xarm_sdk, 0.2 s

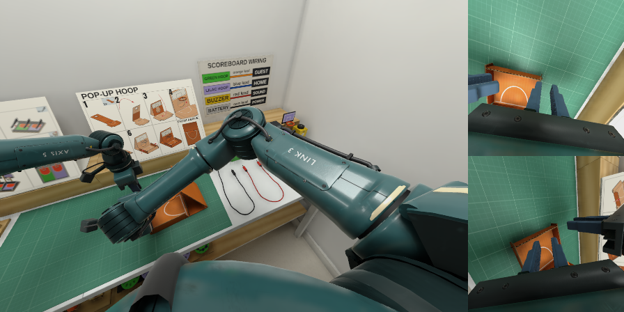R 448 153 85, 62 12 -77, 77 12 63, 22. L 548 179 82, -1 0 -100, 98 17 -1, 18. Base. Camera 108 -29 546, 70 -26 -66, -34 -94 0
right.set_servo_cartesian([448.4, 153.4, 84.6, 140.8, -1.2, 99.9])
right.set_gripper_position(170)
left.set_servo_cartesian([547.6, 179.4, 82.1, -179.3, 0.1, 100.0])
left.set_gripper_position(142)
base.move(0.0, 0.0, 0.0)

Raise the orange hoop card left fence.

right.set_servo_cartesian([410.8, 135.2, 114.6, 140.8, -1.2, 99.9])
right.set_gripper_position(479)
left.set_servo_cartesian([546.8, 206.3, 109.1, -179.3, 0.2, 100.1])
left.set_gripper_position(451)
base.move(0.0, -0.1, 0.0)
